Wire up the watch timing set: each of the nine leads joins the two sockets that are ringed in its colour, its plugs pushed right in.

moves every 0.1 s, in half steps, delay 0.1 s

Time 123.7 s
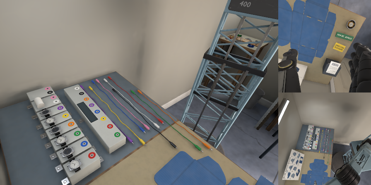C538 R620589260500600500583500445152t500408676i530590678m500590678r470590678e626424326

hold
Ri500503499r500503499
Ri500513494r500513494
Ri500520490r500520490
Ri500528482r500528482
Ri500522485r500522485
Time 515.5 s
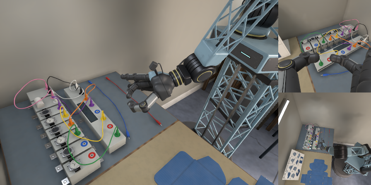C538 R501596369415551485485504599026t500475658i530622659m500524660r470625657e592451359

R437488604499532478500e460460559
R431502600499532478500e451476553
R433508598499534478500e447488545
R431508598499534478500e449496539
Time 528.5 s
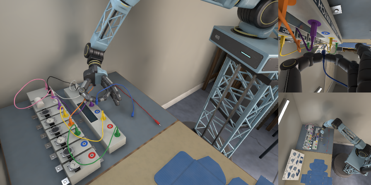C538 R466626393521545413597504526003t500484659i530595677m500511661r470595677e516499437

R498538500500500488500e492550498
R500526500
R500516500
R500510500
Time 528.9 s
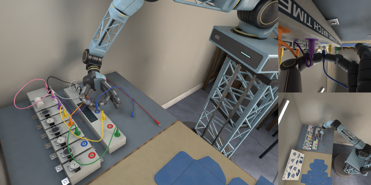C538 R465632393524543413597498526003t500484659i530595677m500511661r470595677e514508437

R500510500
R500508500t500514491m500478486
R500508500t500517489m500475483
Rt500519488m500472480
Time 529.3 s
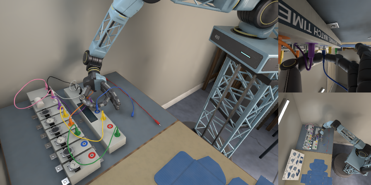C538 R465634393524543413597498526003t500484659i530595677m500511661r470595677e514510437

Rt500520486m500470477
Rt500522484m500467474
Rt500523483m500466472
hold
R500504500
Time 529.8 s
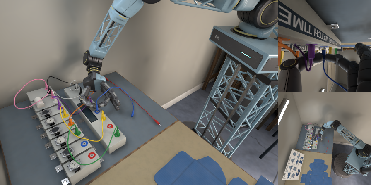C538 R465635393524543413597498525003t500484659i530595677m500511662r470595677e514510437

R500506500
R502510500
R502510498
hold
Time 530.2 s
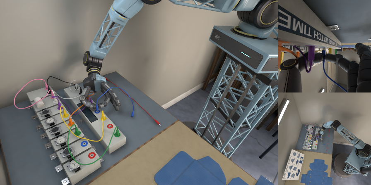C538 R465636393524543413597498525003t500484659i530595677m500511662r470595677e514511437

R500504500
hold
hold
Rt500523484m500466473
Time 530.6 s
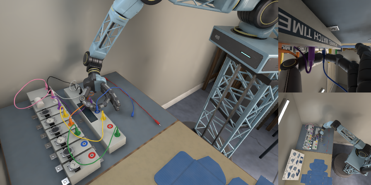C538 R465636393524544413597498525003t500484659i530595677m500511662r470595677e514511437

R502502500500500500500t500518487i500506497m500473479r500507496
R500500500t500507494i500517491m500489491r500517491
R500498500t500499498i500528482m500503498r500527483
R500494500t500497499m500506499r500522485
R500486500t500497499i500514488m500507499r500514488
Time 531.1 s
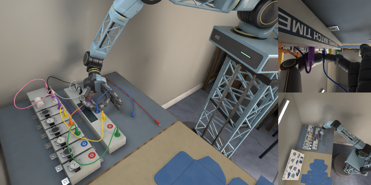C538 R465636393523544413597499525004t500484659i530610668m500511661r470610668e514511437

R502480498t500497499m500505500r500506494
R502480494t500498500i500503497m500502500
R502486488t500499500i500505496
R502494486t500500501m500499500
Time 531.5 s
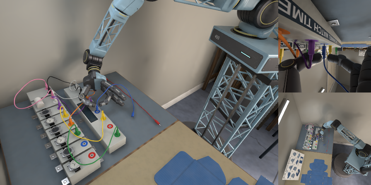C538 R465632393523544413597499525013t500481657i530620661m500517660r470624657e514508437

R502498490i500504496
R502500496t500501500i500501499
hold
hold
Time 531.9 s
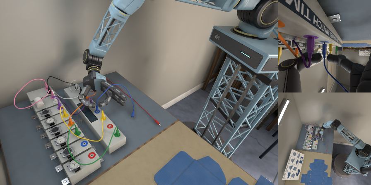C538 R466632391524544413597498525012t500481658i530625657m500516660r470624657e514507436

hold
Rt500503500m500497500
Rt500505500m500495500
hold
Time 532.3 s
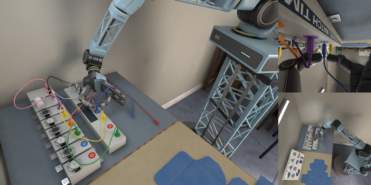C538 R466632391524544413597498525010t500482658i530625657m500515660r470624657e514507436

Rt500504500m500495500
Rt500499500m500495500
R500502500t500503498i500499501m500495497r500499501
R500508500t500511493i500495504m500482489r500497503
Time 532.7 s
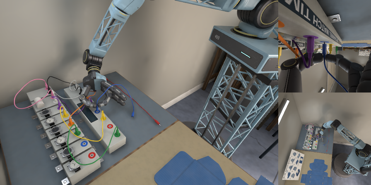C538 R466632391524544413597498525003t500485658i530625657m500511660r470624657e514507436

R500514500t500519488i500493506m500473480r500495505
R500518500t500520487i500493506m500470478r500492506
R502522500i500492506r500492506
R502524500i500492506m500471479r500492506
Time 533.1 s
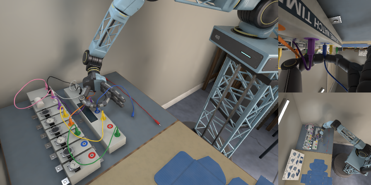C538 R465633390524544413597499526000t500488656i530618662m500509658r470618662e514508436

R502528500i500492506r500492505
R502526502i500492505r500492505
R502526502i500492505r500492505
R502530502i500493504r500492505
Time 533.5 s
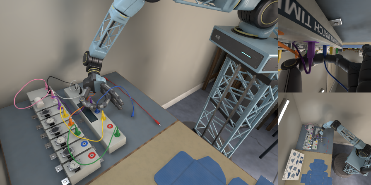C538 R465634390523544413597499525000t500488656i530608670m500510658r470609668e514509436

R504532504i500492504m500471480r500492504
R504534504r500492504
Ri500494503r500493504
Rt500518490i500494503
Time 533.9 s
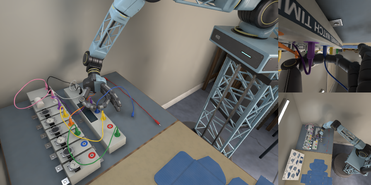C538 R465634390523545413597500525000t500488655i530600674m500510657r470599674e514509435

hold
hold
R502522502498500498500t500515491i500502499m500475483r500501499
R502510500500500500500t500502498i500514492m500491494r500513493
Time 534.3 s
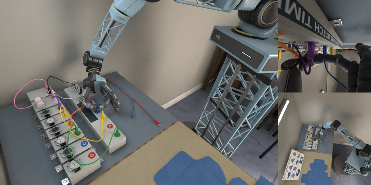C538 R465634390523545414597500525000t500488655i530595676m500510657r470596676e514509435

R500504498t500487502i500522487m500511501r500524485
R500496500t500482503i500522486m500519503
R498480506t500481503i500516489m500521503r500516489
R498462514500500500500t500488501i500510492m500513502r500509492
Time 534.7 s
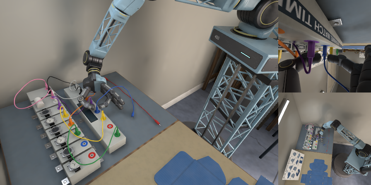C538 R465634390522546414597500525021t500476657i530617664m500521659r470617663e514507435

R495458520514500502500t500495500i500506495m500504500
R495462522526500507500t500499500
R494464518532500509500m500499500e527420447
R496468518534498509500r500501500
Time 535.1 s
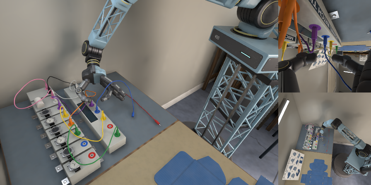C538 R464626394520556420597500525037t500469657i530624657m500529660r470624657e517496433

R496470516536498509500
R496472516536500509500
R496472514536500509500
R496472514536500509500
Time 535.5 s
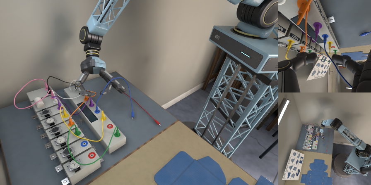C538 R463620398516575436597500525037t500469658i530625657m500529660r470625657e523482422

R496472512536500509500
R498472512536500509500
R498472514536500509500
R496472514536500509500e546474427
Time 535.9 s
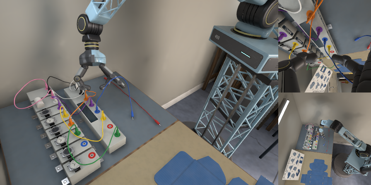C538 R462614402511589456597500525037t500469658i530625657m500529660r470624657e531471409

R496472514534498507500e544482429
R496474512530498507500e540486439
R498480510522500505500
R498486508514500504500
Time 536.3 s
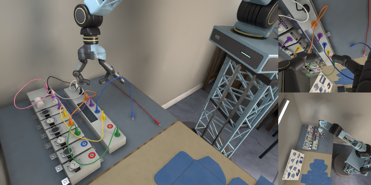C538 R461609405506597476597500525037t500469658i530625657m500529660r470624657e540466397

R498492504508500502500
R500498502
hold
hold
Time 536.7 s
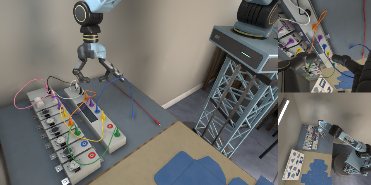C538 R461607406505598481597500525037t500469658i530625657m500529660r470624657e543465393

hold
R492496506500500504500t500502500m500498500
R482492514498500508500t500505500m500495500
R469486525496500516500
R459482531493500524500t500504500m500496500
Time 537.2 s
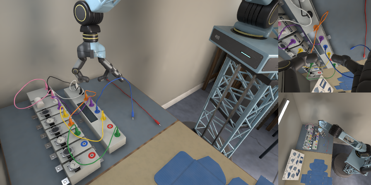C538 R459607407502598480597503525034t500470658i530625657m500527660r470624657e543465394

R459480531493500526500t500503500
R463482529493500522500t500500499m500497499
R471488521496500516500t500506497i500497503m500488495r500497503
R482492516498502510500t500501500i500500499m500499500r500500499
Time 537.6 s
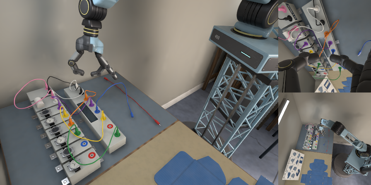C538 R451603413487596476595519525026t500474658i530625657m500523660r470624657e542459402

Rt500503499i500499501m500495499r500499500
R498498502500500502500t500499502i500502498m500506503r500502498
R500500500t500499501
hold
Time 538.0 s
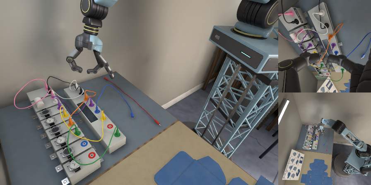C538 R449602415482595475594524524018t500476657i530625657m500518658r470623658e542458404

Ri500502498
hold
hold
hold
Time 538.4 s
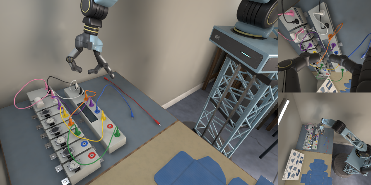C538 R448602415482595475594524524024t500475658i530622659m500522660r470625657e542458404

hold
hold
R500478500t500501500i500502498
R506456498t500503499i500501499m500497499r500498501
R536442491t500501500i500502498m500499500r500501500e542450491
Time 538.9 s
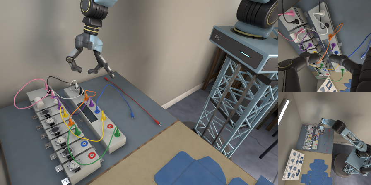C538 R448601415482595475594524524024t500475658i530622659m500522660r470625657e542457404

R575448482t500502499m500497498r500499501e558436488
R601470475498500498500t500500501i500505496m500500501r500501499e560436490
R613498473494502492500e548450495
R613518473488502484500i500503497m500501501e528470503
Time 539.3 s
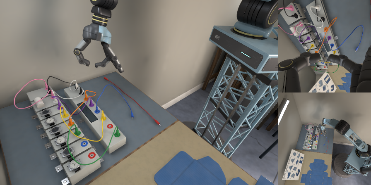C538 R461591411482595474594524524020t500477657i530622660m500520659r470624657e553445403

R611524471485502476500e510486510
R613528473481502467500r500501500e494498514
R611536475479502465500e480512515
R601554477477502465500e460532517
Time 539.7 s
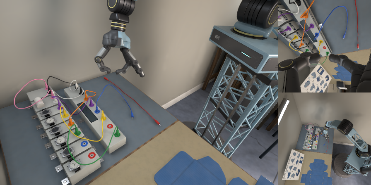C538 R485595406495594465597512520021t500477658i530625657m500521660r470625657e557440404

R589572480477502465500e440556516
R566594484477502467500e420584516
R546612489481502469500
R522624497487500480500
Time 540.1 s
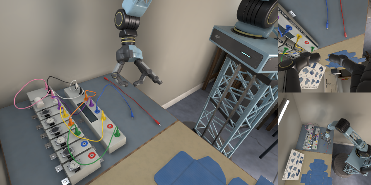C538 R504608401515586451598493518021t500477658i530625657m500521660r470625657e546450407

R508624500492500490500
R502614500e444602505
R502600500e460586499
R500576500
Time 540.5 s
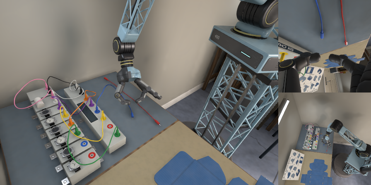C538 R507633400524580446597484518021t500477658i530625657m500521660r470625657e531472410

R500548500
R498522502
hold
hold
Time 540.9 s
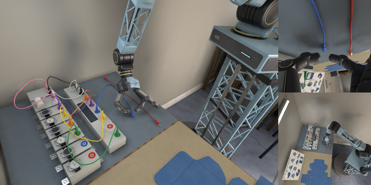C538 R507645400523580445597484518021t500477658i530625657m500521660r470625657e527482410

hold
R502502500
R504506500
R504510502502502500500
R502512502
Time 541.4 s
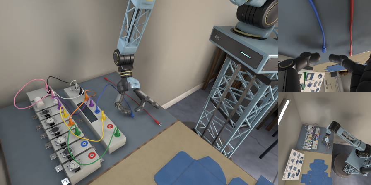C538 R507645400523581446597484518021t500477658i530625657m500521660r470625657e526483410

R502512500
R500512500
R500510500
R500510500
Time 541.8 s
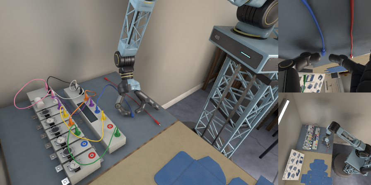C538 R508648400523581446597484517021t500477658i530625657m500521660r470625657e526484410

R500510500
R500510500
R500508500
R500500500
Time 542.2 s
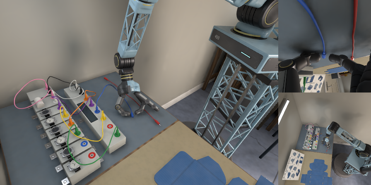C538 R508650400523581446597484517021t500477658i530625657m500521660r470625657e525486410

Rt500499500
Rt500499500
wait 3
Rt500502500m500498500
Rt500505500m500495500
R500502500
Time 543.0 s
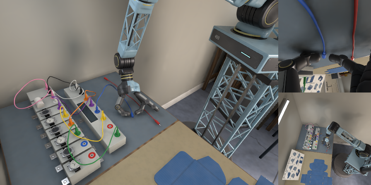C538 R508650400523581446597484517021t500477658i530625657m500521660r470625657e525486410

Rt500504500m500495500
R500502500t500503500m500495500
R502502500t500503501m500495500
Rm500495500
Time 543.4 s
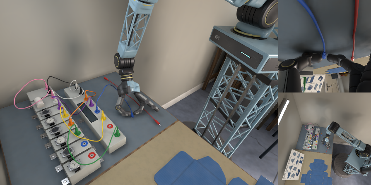C538 R508650400522581446597484517010t500482657i530625657m500515660r470625657e525486410

Rt500503501m500495500
Rt500504500m500495500
Rt500500499i500499501m500498498
Rt500502498i500496504m500494496r500498502
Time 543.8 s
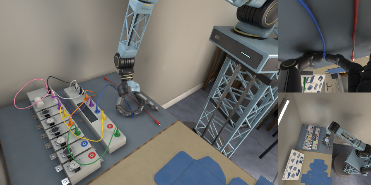C538 R508650400522581446597485517004t500484658i530625657m500512661r470625657e525486410

R500496500t500503497i500493506m500493495r500496503
R500486500t500505498i500494505m500491496r500495504
R500470500t500506497i500497502m500491495
R500454500500498500500i500496503m500490495r500493505
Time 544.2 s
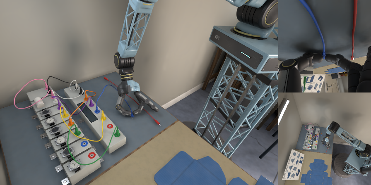C538 R508649400522581446597484517004t500483658i530619662m500511660r470621660e525485410

R496432496504482504500t500507497i500494505m500489494r500492506
R492418492508466508500t500507496i500492506r500492506e547432455
R484416482514456512500t500508496m500488493r500492505
R481426471518452514500i500498501m500487492r500493505
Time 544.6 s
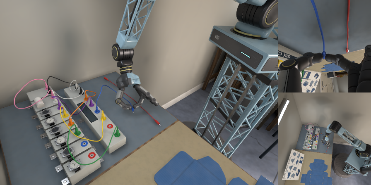C538 R507636400526583451595487528004t500484658i530614666m500511661r470613666e531474407

R475438463522452519500i500498501m500486492r500495503
R473448459525454521500t500509495i500498501m500485491
R471460455527458525500r500500499
R467468451527460527500t500510494m500484490r500502499
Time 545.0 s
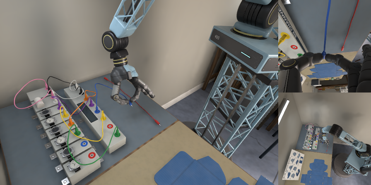C538 R502623394528592473582492556004t500484658i530609669m500511661r470606670e545463392

R467476449525462531500
R467480449525462533500t500511493m500483489
R469484449523464535500m500482489
R467486449521464539500
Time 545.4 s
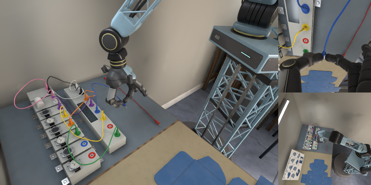C538 R495617384512599496565495576004t500484658i530609669m500511661r470609669e560460376

R467488451521466541500t500512493i500499501m500481488r500499501
R469490451519466541500t500513492i500498501m500480487r500498501
R469490449515466542500
R469490453511466542500i500498501m500479486
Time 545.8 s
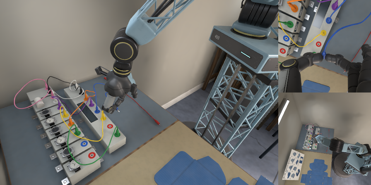C538 R488615374485598509545498589004t500484658i530608670m500511661r470608670e575460363

R469490455509466544500t500514491m500478485r500499501
R467492453509464544500
R465496451505464544500i500498501m500477484r500498501
R465496453501462542500t500515490
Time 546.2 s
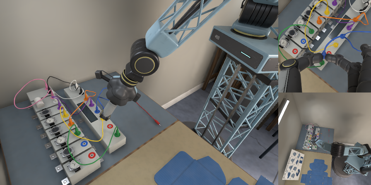C538 R480612365454589508521501598004t500484658i530606671m500511661r470606671e583459358

R461498455497462540500t500516490i500497501m500476483
R459504453495460540500i500498501m500475483r500498501
R461524453493458536500e415536542
R463544459491456532500t500517489i500498501m500474481r500497501e407558538
